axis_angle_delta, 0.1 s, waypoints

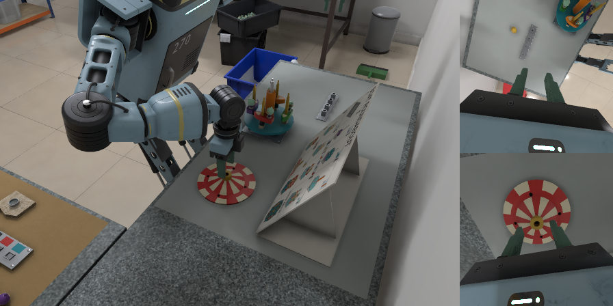R 401 -301 867, -1 0 -100, -10 99 0, 54. L 484 298 1128, 5 -25 -97, -98 -20 0, 36. Base. Camera 741 -928 1549, -35 66 -66, 88 47 0

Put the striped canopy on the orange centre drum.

right position: 0.0 0.0 -0.4; rotation: -0.22 -0.03 -0.97 0.7
left position: 0.1 0.0 0.0
base: 0.0 0.0 0.0
